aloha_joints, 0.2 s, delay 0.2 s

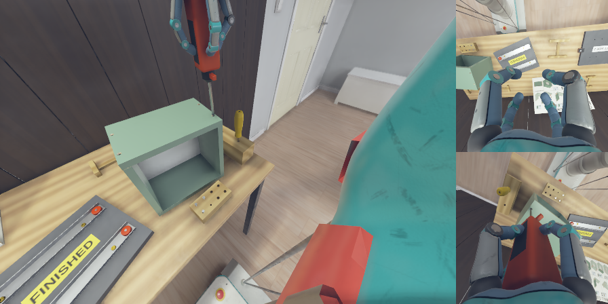R joints 63 67 -54 118 88 -95 -10, 401 -273 392, 3 0 -100, 29 96 0, 34, tips 0 -25 120, 24 0 120, 0 23 122, -24 0 122. L joints 103 85 -80 125 116 -90 12, 339 293 522, -1 0 -100, -66 75 0, 48, tips 0 31 123, 31 0 123, 0 -30 123, -30 0 123. Torso joints 645. Base. Head -46 46. Camera 130 -56 461, 49 -50 -72, -72 -70 0
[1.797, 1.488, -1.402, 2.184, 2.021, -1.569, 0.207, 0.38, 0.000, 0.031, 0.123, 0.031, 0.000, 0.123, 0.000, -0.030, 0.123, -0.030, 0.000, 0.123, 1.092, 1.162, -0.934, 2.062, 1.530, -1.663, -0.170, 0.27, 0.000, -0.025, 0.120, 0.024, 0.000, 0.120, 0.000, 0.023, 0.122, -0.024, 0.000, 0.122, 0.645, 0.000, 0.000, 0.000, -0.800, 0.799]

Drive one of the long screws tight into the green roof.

[1.798, 1.478, -1.403, 2.175, 2.021, -1.571, 0.208, 0.38, 0.000, 0.031, 0.123, 0.031, 0.000, 0.123, 0.000, -0.031, 0.123, -0.031, 0.000, 0.123, 1.060, 1.158, -0.954, 2.053, 1.505, -1.638, -0.171, 0.15, 0.000, 0.016, 0.089, -0.024, 0.000, 0.072, 0.000, -0.026, 0.069, 0.026, 0.000, 0.068, 0.645, 0.000, 0.000, 0.000, -0.799, 0.799]
